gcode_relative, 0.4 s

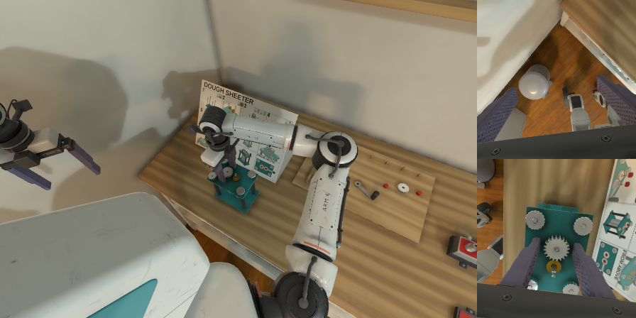R 472 -200 178, 0 0 -100, 63 -78 0, 53. L 509 222 348, 0 0 -100, 0 -100 0, 128. Base. Camera 44 -180 890, 54 -8 -84, -30 -95 -10

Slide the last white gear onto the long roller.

T1 G91 G1 X-5.5 Y-14.8 Z27.1 A0.1 B-0.1 C-1.0 S52.7
